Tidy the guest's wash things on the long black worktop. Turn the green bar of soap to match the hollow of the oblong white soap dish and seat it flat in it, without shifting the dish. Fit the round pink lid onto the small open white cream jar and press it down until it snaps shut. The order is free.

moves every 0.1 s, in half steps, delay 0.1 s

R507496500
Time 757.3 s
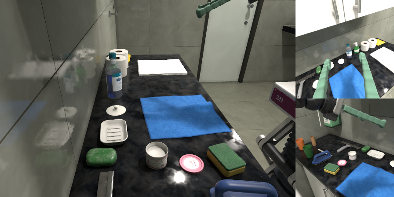C530 R541520430416548526528497596096e672438428

R506502494497500498500
R505506489498498496500
R505520473498498492500
R504540453495496485500
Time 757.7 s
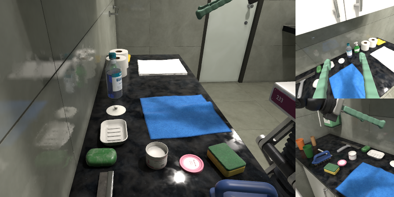C530 R541523427417551524527497596096e670437426

R501556434494494480500
R502564426495492478500
R505562425496494481500
R507550433495494485500
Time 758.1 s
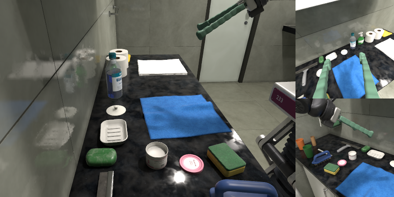C530 R540538413425563519522496597096e655433413

R508540439494492487492
R510548428495490485500e421504341
R510558424497492479500e414516344
R509568423496496476500e406526379
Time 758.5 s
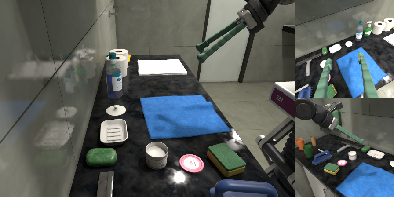C530 R540551399432572514516497599088e642433388

R504570422496496476500e402530416
R503572424495494478500e399534443
R503572421495492478500e399538455
R501570420494492480500e401542458
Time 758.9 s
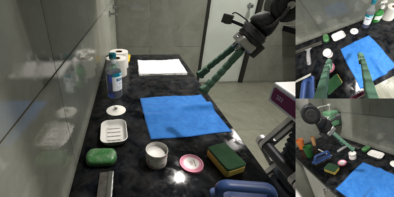C530 R540569384445583510512496599088e626438375

R499570419494492480500e405548459
R501570420492492479500e408554454
R502570423492492479500
R501568427494492480500
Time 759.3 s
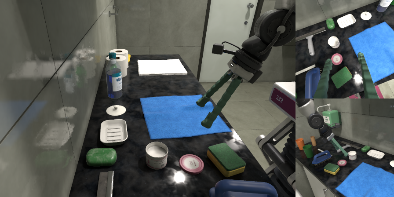C530 R539583369456590505507498600088e616444369

R500562436495494482500
R503552454496496488500
R503538473497496493500
R502522489
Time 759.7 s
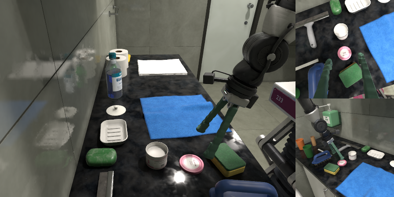C530 R539597357468595502503499600088e603454359

hold
hold
hold
hold
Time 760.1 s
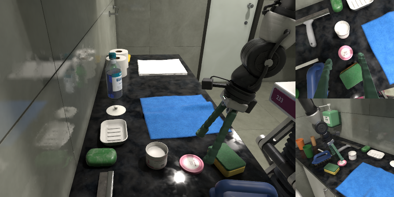C530 R539598356468595501503500600088e602455360

hold
R504498500
R506496502
hold
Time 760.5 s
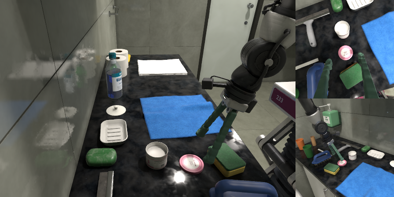C530 R539598356468595501503500600088e602455360

hold
hold
R500504500
R499510502
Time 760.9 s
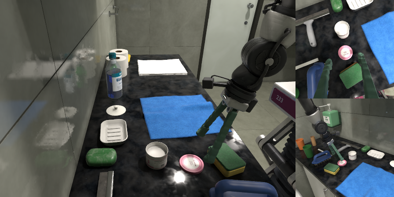C530 R539598356468595501503500600088e602455360

R493522503
R489532502
R486542503
R486544503
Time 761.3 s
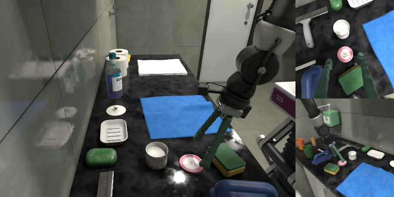C530 R536605357468595501503500600088e595460361

R485542505499502502500
R488538504
R493526503
R499512502
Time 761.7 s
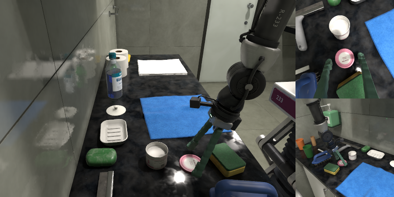C530 R533613358467595501504500600088e587466363

R502504501
hold
hold
R504500500500500500460
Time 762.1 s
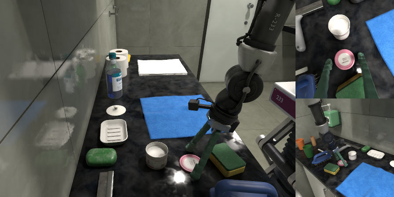C530 R533614358467594501503500600088e586467363

R504498500500500500460
R504498500500500500460
R503500502500500500460
R503500502500500500490
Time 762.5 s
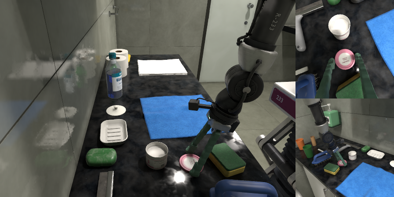C530 R533613358467595501503500600069e586467363

R504500500500500500490
R503500499500500500490
hold
hold
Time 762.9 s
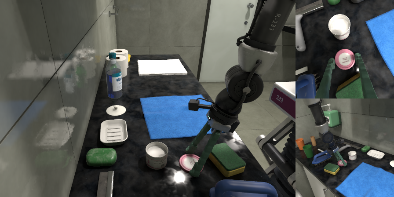C530 R533614358467595501503500600069e586467363

hold
hold
hold
hold
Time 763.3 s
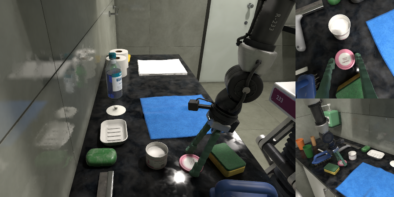C530 R533614358467595501503500600069e586467363

R506500502
hold
hold
hold
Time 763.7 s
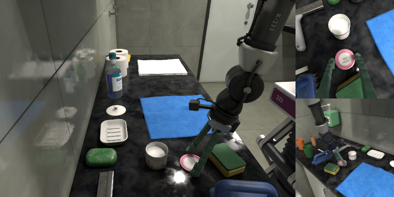C530 R533614358467595501503500600069e586467363

R502492501
R502480501
R504456500
R503434502
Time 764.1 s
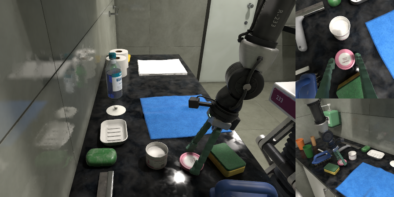C530 R533611358468595501503500600069e587465363

R494430501500494500500
R483442501500488500500
R467466503500482500500
R455486507502476501500
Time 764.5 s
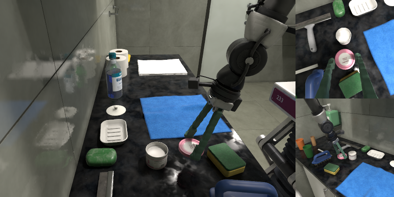C530 R529597358468595498495500600069e597457363

R454496506500472500500e449532520
R458498507499474502500e449534520
R473500502499484502500
R487502501499492502500
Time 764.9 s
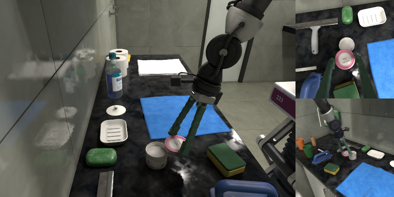C530 R520597359469595493478499598069e592459368

hold
hold
hold
R497500501
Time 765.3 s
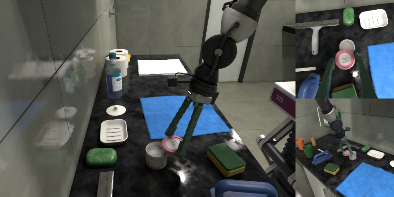C530 R519597359468595493477500597069e591459369

R489502502
R472502506500498500500
R461504506
R456504505
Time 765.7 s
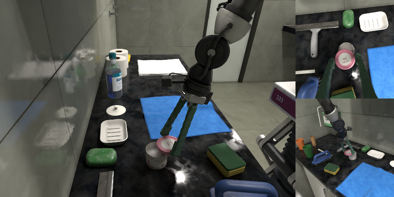C530 R513598360469595493476499597069e588462368

R464504505
R479506503
R493510503
R502514501
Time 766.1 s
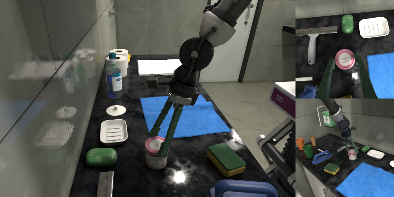C530 R507600360469595493476499597069e585465368

R502516501
R504516500
R503518502
R503526502
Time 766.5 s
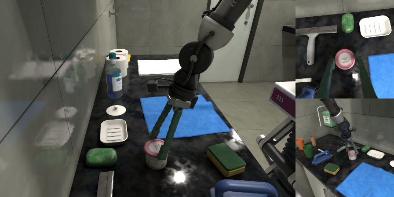C530 R507602360468594492476500597069e584466369

R503530502
R503524502
R503524502
hold
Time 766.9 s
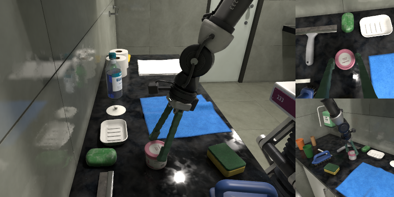C530 R507603360467594492476500597069e583467370

hold
R503512502
R503502502501500498518
R503500502
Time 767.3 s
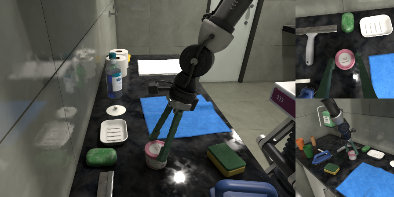C530 R507603360468594492475500597072e583467370

hold
hold
hold
hold
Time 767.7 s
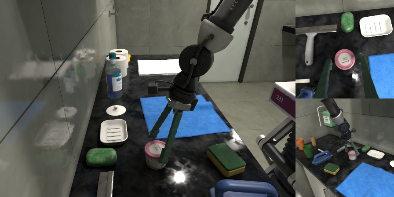C530 R507603360468594492475499597087e583467369

R503486502
R502472501500498500500
R499466502500496500500
R492468502500490500500
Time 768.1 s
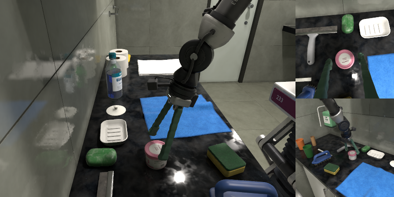C530 R507599360468595492474499597087e585465368

R478478505499480502500
R467492507499472502508
R461498509497466501500
R460498508496464502500e446554530
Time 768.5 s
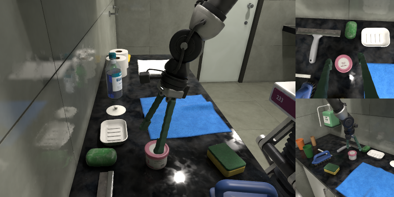C530 R500596361471594486456500590095e582466375

R460496508496464502500e448556522
R461498506498464503500e448560526
R460496508497464505500e447562531
R460498510496464502500e447570523
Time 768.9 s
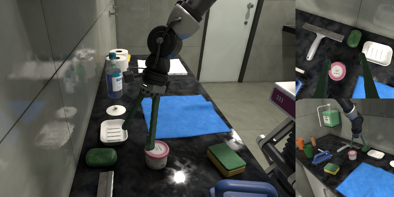C530 R491596363475594477433500574095e576472382

R460496508496464502500e445576515
R460498508498464503500e445580515
R460498508497464505500e446586513
R461498509495464504500e448596512
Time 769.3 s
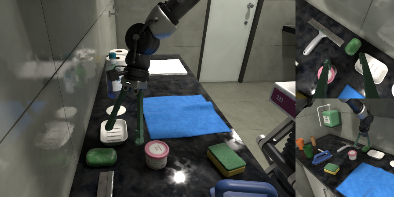C530 R481596365481593469415501553095e569481386

R464498508496464502500e446606513
R463496510498464503500e446614513
R467496510498468503500e449620513
R474498507498472503500e453624515
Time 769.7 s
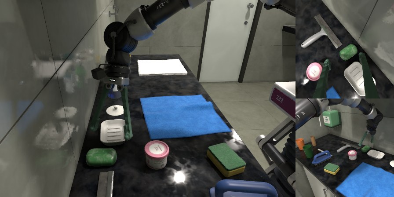C530 R472596366490593464404501529095e562495388

R485506505498480503500e461614513
R496510502499490502500e469598511
R503508502499496502500e477582507
hold
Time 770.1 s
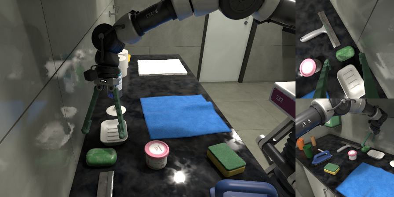C530 R469598367493592462402501519095e559503389

hold
R507498500
R507498500500502500496
R506502499
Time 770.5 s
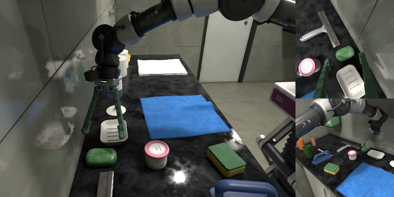C530 R469598367493592462402500519092e559503389

R505510496
R506528490
R508542484
R507548481498498499500
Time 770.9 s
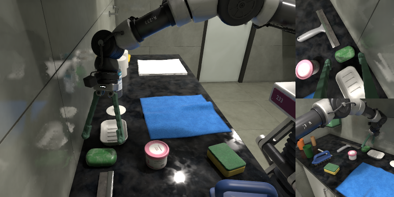C530 R469604365494592462402501519091e558507388

R506546483
R509534489
R511518493
hold
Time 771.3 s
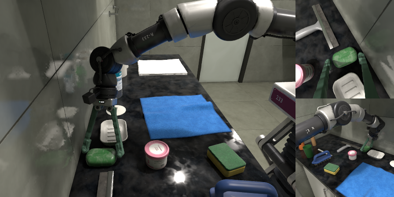C530 R468612361494592462402501518091e556515387

hold
hold
R517504503500502500460
R517504503501502498460
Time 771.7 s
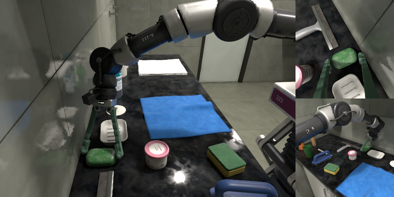C530 R468612361493592462402500518087e556514386

R515502502499500497460
R517504503498500499490
R517506503500502500490
R517506503501502498490
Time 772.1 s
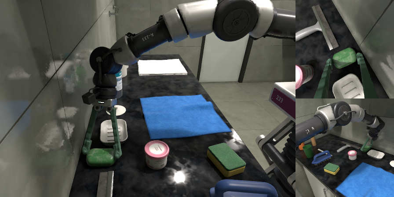C530 R468611361494592461402501518081e556515387

R515506502500500500490
R513506501500500500500
hold
hold
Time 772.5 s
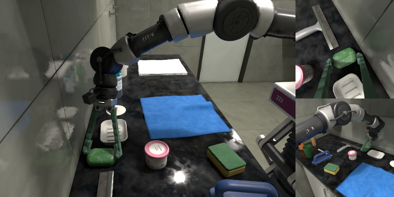C530 R468611361494592461402501518080e556514387

hold
hold
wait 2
R515504502
hold
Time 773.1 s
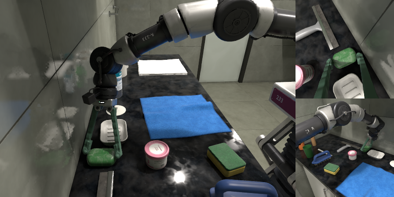C530 R468611361494592461402501518080e556515387

hold
R515504502
R515502502
hold
hold
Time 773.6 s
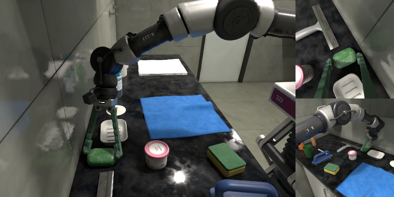C530 R468611361494592462402501518080e556514386

hold
R515502502500502500510
hold
hold
hold
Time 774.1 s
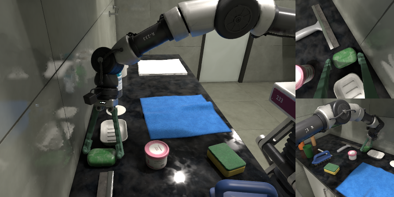C530 R469612361494592462402501519091e556513386

R512502503498500499500
R513504501498496499500
R515510502501494498500
R518510502501494498500
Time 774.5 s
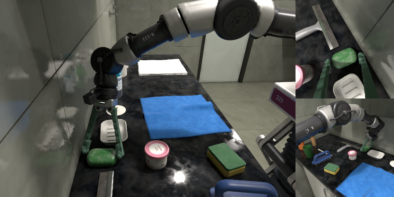C530 R468612361494592461401501516091e556515387

R522510502499494497500
hold
hold
R522506502499502497460
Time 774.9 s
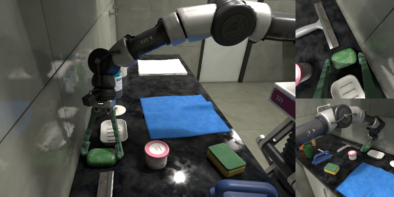C530 R468612361496592461401501512091e555518387

R524506503499502497460
R524508503499500497460
R524508503501500498490
R524508503501502498490
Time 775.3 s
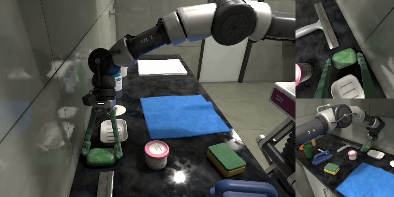C530 R468612361496592461401501512082e556517387

R521508504499502497490
R518508505499500497490
hold
hold
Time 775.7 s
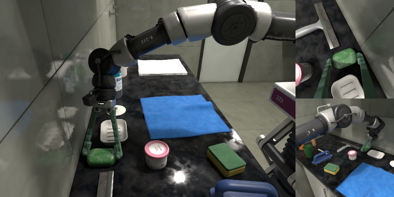C530 R468612361496592461401501512082e556517387

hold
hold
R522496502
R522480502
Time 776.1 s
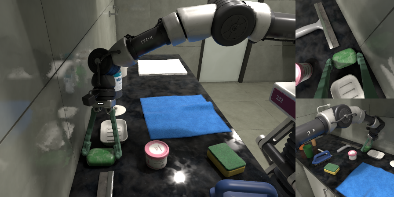C530 R468612361496592461401501512081e556517387

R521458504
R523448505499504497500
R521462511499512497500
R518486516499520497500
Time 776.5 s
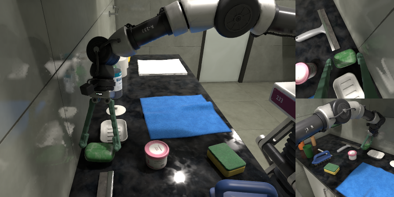C530 R467603361495592461401500513083e557511386

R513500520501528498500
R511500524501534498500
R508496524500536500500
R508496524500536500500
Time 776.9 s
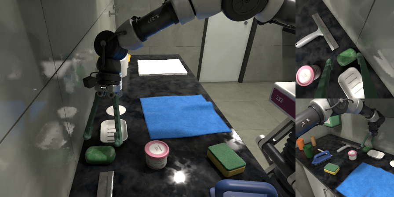C530 R469601365487592463406501535082e560499385

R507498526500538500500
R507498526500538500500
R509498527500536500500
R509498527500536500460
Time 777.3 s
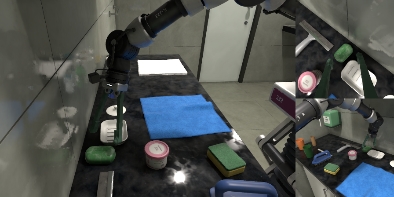C530 R470601371477592468420501560072e563492384

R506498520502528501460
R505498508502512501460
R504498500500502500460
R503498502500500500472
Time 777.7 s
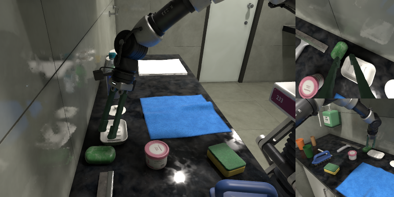C530 R470601374472592473430500572023e565490382

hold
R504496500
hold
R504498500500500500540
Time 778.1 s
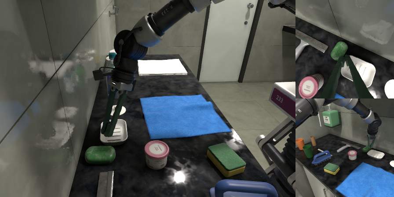C530 R470601374472592473430500572000e565489382

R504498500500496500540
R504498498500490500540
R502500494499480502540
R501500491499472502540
